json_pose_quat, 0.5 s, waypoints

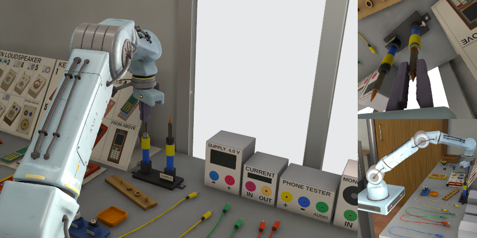R 665 238 190, 0 0 -100, 41 91 0, 11. Camera -170 -381 568, 80 48 -35, 52 -85 2
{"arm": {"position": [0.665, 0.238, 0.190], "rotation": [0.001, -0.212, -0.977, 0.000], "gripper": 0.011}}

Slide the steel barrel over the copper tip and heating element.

{"arm": {"position": [0.665, 0.238, 0.182], "rotation": [0.000, -0.212, -0.977, 0.000], "gripper": 0.023}}
